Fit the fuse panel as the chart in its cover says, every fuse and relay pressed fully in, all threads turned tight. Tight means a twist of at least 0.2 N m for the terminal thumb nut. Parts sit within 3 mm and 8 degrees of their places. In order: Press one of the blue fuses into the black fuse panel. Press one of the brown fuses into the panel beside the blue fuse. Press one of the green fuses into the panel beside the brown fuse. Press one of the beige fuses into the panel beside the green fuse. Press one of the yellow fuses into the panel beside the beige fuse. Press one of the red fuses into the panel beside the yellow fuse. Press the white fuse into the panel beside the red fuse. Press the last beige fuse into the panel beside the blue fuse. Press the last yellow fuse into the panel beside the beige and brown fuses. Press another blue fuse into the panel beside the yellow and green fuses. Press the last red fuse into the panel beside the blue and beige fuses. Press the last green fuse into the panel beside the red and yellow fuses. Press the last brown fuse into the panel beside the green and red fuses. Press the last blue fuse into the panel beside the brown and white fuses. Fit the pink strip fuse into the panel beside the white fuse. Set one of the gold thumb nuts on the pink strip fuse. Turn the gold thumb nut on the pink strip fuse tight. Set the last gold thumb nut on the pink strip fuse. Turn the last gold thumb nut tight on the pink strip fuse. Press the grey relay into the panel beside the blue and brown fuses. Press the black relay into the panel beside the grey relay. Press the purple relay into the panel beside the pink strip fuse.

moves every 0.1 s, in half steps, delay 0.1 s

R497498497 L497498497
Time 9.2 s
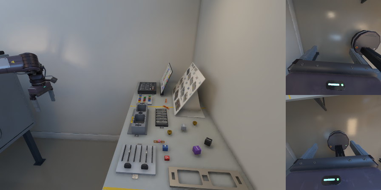C526 R398570267500600500491500400110e323521218 L360603425500600500491500400110e315535362

R497494497 L497492497
R497482497e504484504 L499480499e506484503
R497464497e504466504 L499464499e504466504
R497452497e504458504 L497452497e506458503
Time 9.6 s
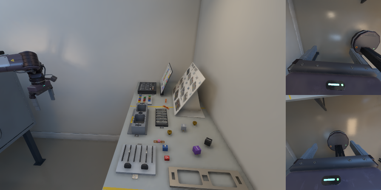C526 R399567267500600500491500400110e323520218 L361600425500600500491500400110e316533362

R496446499e504460507 L496446496e511456497
R497448497e504462507 L497448497e511458497
R499458499e504462504 L499456499e507462501
R499462499e506462503 L499460499e504464504
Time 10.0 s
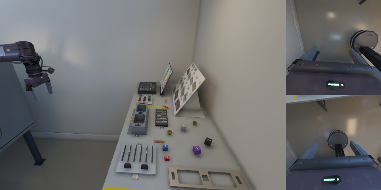C526 R398555267500600500491500400110e323508218 L360588425500600500491500400110e316521361

R497466497e506460503 L497466497e500464506
R497480497e504470501 L496480499e497474508
Re506490503
hold
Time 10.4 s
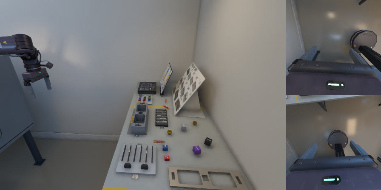C526 R398551267500600500491500400110e323502218 L360583425500600500491500400110e315515362

hold
hold
hold
B501501500
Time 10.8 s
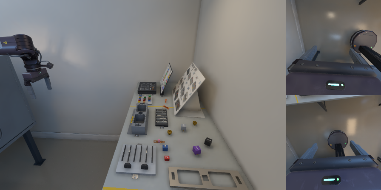C526 R399551267500600500491500400110e323502218 L360584425500600500491500400110e316515362

B503505500
B506510500
B509515500
R500500503 L501502501 B512520500
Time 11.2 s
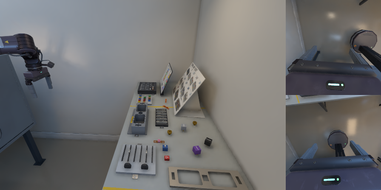C526 R400551269500600500491500400110e325502220 L362583427500600500491500400110e317515364

B515524500
B517528500
B520532500
B522537500
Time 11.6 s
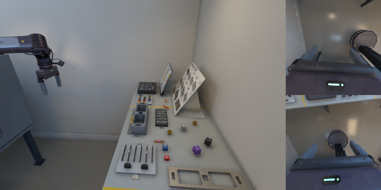C526 R410551282500600500491500400110e334502233 L371583440500600500491500400110e327516377

B524540500
B526543500
B529546500
B531550500
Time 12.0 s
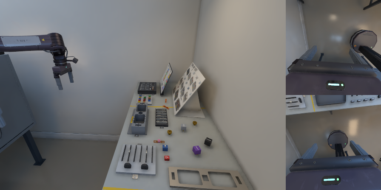C526 R423551300500600500491500400110e348502251 L385584458500600500491500400110e340516395

B532552500
B532554500
B533555500
B534556500
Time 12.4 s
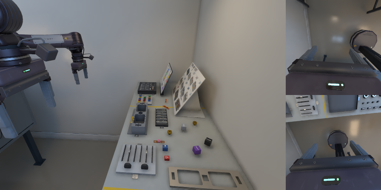C526 R439551322500600500491500400110e364502273 L401584480500600500491500400110e356515417

B535557500
B536558500
B536558500
B535557500
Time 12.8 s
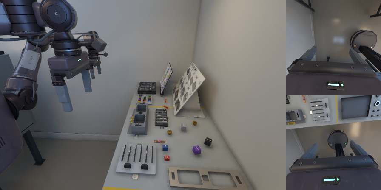C526 R457551345500600500491500400110e382502296 L419583504500600500491500400110e374515441

B534556500
B533555500
B532554500
B531551500
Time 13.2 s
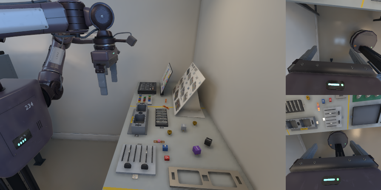C526 R472551366500600500491500400110e395502314 L434583524500600500491500400110e387515458

B530549500
B529546500
B527543500
B524540500
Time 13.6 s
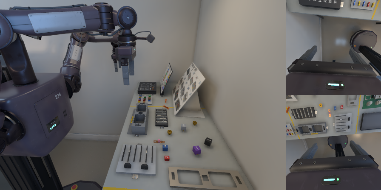C526 R487551386500600500491500400110e410502334 L449584544500600500491500400110e402515479

B522536500
B520532500
B517528500
B514524500
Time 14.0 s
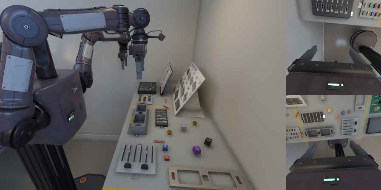C526 R498551400500600500491500400110e421502349 L460584558500600500491500400110e414515494

B511519500
B509514500
B506509500
B503505500
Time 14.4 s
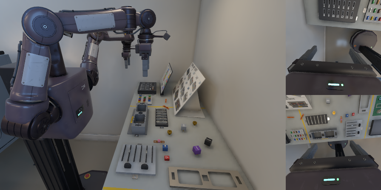C526 R503551408500600500491500400110e427501357 L465584566500600500491500400110e420515502

hold
hold
hold
hold
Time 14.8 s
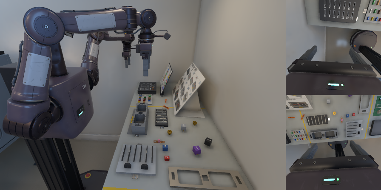C526 R504551408500600500491500400110e428502359 L465583566500600500491500400110e421515503

hold
hold
hold
hold
L504506484500500500494
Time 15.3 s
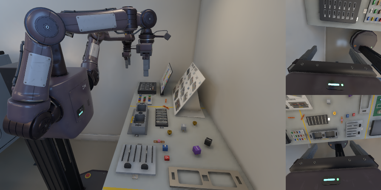C526 R504551408500600500491500400110e428502359 L466584566500600500491500400110e421515503

L513516468500500500480e486496497
L523530449e473498498
L530538434500500500465
L534544424
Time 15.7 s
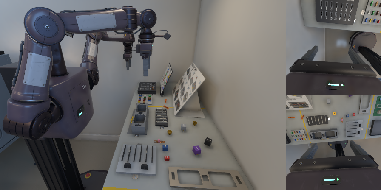C526 R504551408500600500491500400110e428502359 L469587560500600500491500400097e417515503

L537546421500500500477
L537546421
L539546420500500497484
L539546420
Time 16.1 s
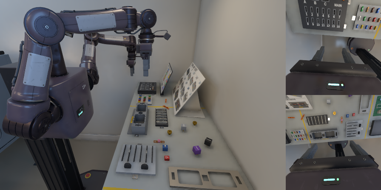C526 R504551408500600500491500400110e428502359 L477598544499600500491500400060e411519507

L536546420500500500484
L536548420e527520519
L537548421499500499486e534520517
L536548425
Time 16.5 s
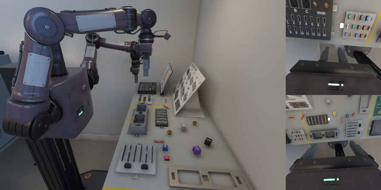C526 R504551408500600500491500400110e428502359 L486609526500600501491501400030e414524511

L530546434
L516542459500500500500
L506536483
L500520494
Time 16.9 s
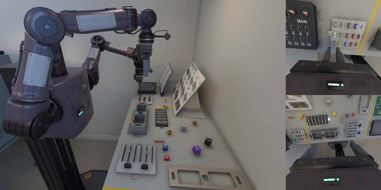C526 R504551408500600500491500400110e428502359 L493619513500600500491500400017e420529515

hold
L497498500
hold
hold
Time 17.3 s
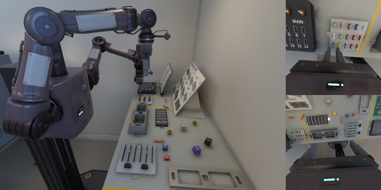C526 R504551408500600500491500400110e428501359 L493622513500600500491500400017e421530516

hold
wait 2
L494496497
hold
hold
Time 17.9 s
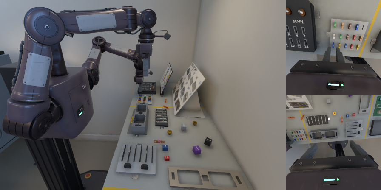C526 R504551408500600500491500400110e428502359 L493622513500600500491500400017e421530516

hold
L499508499
L500522500500498500500
L499532501
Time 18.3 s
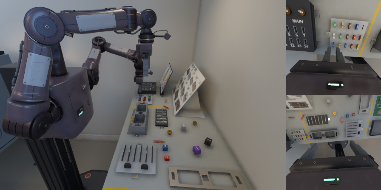C526 R504551408500600500491500400110e428502359 L493623513500600500491500400017e421530516

L497536500
L497534497
L497526497
L497512497
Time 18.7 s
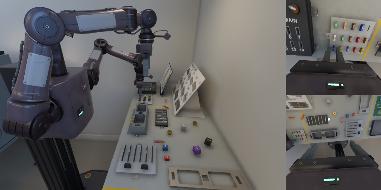C526 R504551408500600500491500400110e428502359 L493631513500600500492500400017e423534518

L499502499
hold
hold
L499498499500500500483
hold
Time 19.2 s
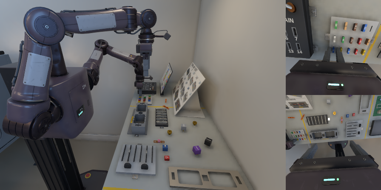C526 R504551408500600500491500400110e428501359 L493633513500600500492500400017e424535519

hold
hold
hold
hold
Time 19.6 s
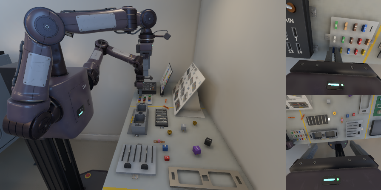C526 R504551408500600500491500400110e428501359 L493633513500600500492500400005e424535519

L496494499
L496478499
L499460501
L503444517
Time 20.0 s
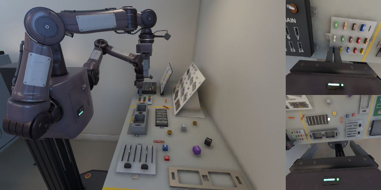C526 R504551408500600500491500400110e428502359 L493630513500600500492500400004e423534518

L510440538e501472482
L518460567e518480485
L524486592e535494490
L526500603e547502493
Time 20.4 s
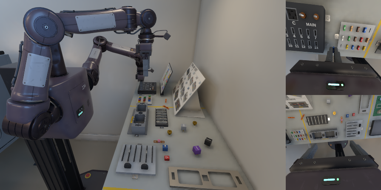C526 R504551408500600500491500400110e428502359 L497620527500600500492500400004e426529515

L528500605e555506493
L528498602501502499500e561510490
L526496601
L526496601
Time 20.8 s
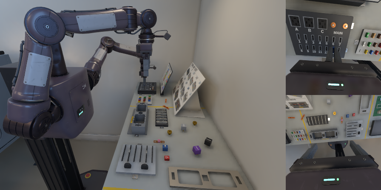C526 R504551408500600500491500400110e428501359 L503620547500600499491499400004e435530513

L528498602
L526500601
L524500592
L515510564e550564496
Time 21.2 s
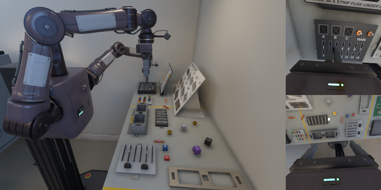C526 R504551408500600500491500400110e428502359 L509621570499600499491499400004e454539510

L506520534
L500514511
hold
L496498496
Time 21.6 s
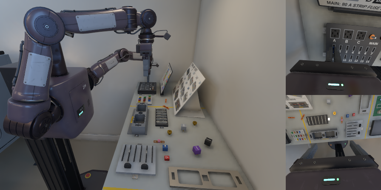C526 R504551408500600500491500400110e428501359 L511624577500600500491500400004e460548509

hold
hold
hold
hold
hold
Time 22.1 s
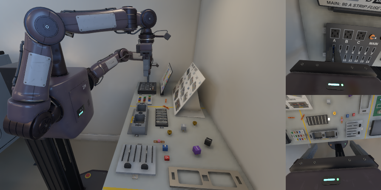C526 R504551408500600500491500400110e428501359 L511624577500600500491500400004e460548509

L497496494
hold
hold
L496498496
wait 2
L497502497
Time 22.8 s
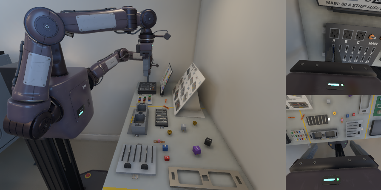C526 R504551408500600500491500400110e428501359 L511624577500600500491500400004e460548509

L497508497
L497510497
L496508496
L496512496
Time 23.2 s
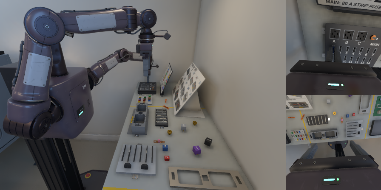C526 R504551408500600500491500400110e428501359 L511626577500600500491500400004e460549510

L496520496
L496526496
L496532496
L496528496
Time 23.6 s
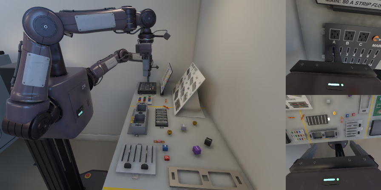C526 R503551408500600500491500400110e428501359 L511628577500600501491501400004e460550510

hold
hold
L494514497499500499500
L494500497501500499510
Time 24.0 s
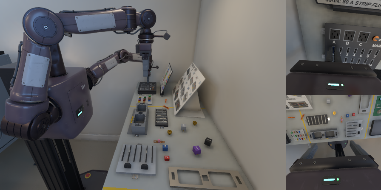C526 R503551408500600500491500400110e429502359 L511628577500600501491501400004e461551510

L494498497
hold
L496496496
hold
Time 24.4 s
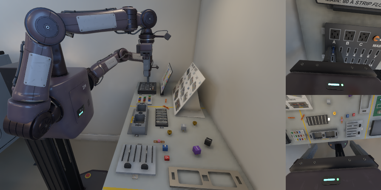C526 R504551408500600500491500400110e428502359 L511628577500600502491502400014e459548510

hold
R497500497
hold
hold
L497482494
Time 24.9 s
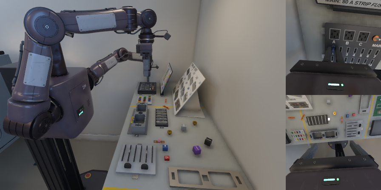C526 R504551408500600500491500400110e428502359 L511628577501600502491502400014e459548510

L496468487
L492470455
L488482422
L483490404
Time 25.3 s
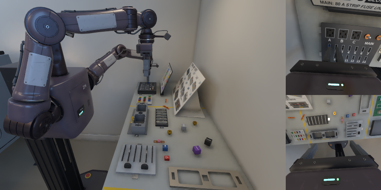C526 R504551408500600500491500400110e428501359 L510623568501600502491502400014e453539510

L482496400499500501500
L485498397
L486498398e456476504
L485498397e460482503
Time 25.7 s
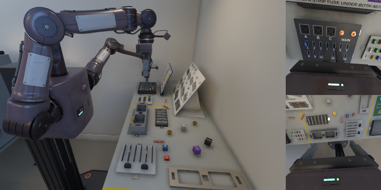C526 R504551408500600500491500400110e428502359 L508622549501600502491502400014e443532512

L483498395e467488504
L485498397497500500500e475494506
L483498398e482496504
L483500398
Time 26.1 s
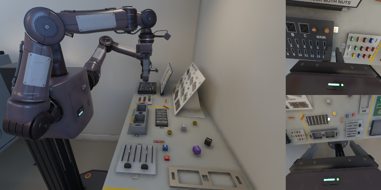C526 R504551408500600500491500400110e428502359 L505622527501600501491501400014e434529513

L486500398
L486500401499500501500
L486502407
L490522436
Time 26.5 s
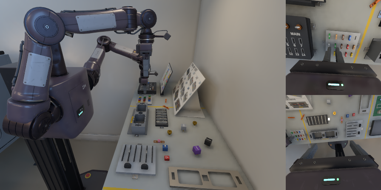C526 R504551408500600500491500400110e428502359 L502623502500600501491501400014e431529513

L493540470
L496544490
L497536497
L499520499
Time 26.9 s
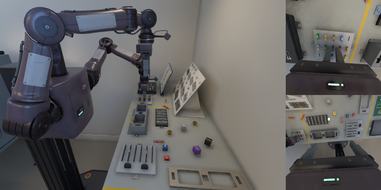C526 R504551408500600500491500400110e428502359 L501631499500600500491500400014e433532515

hold
hold
hold
hold
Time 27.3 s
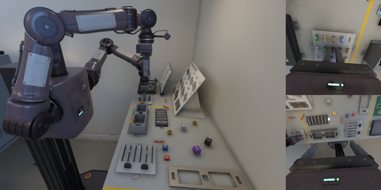C526 R504551408500600500491500400110e428501359 L501633498500600500491500400014e434533515

hold
L497498500
L499498501
hold
hold
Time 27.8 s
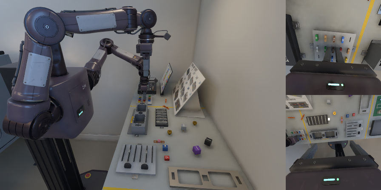C526 R504551408500600500491500400110e428502359 L502633499500600500491500400014e434533515

hold
L497498500500500500486
hold
hold
L497498497
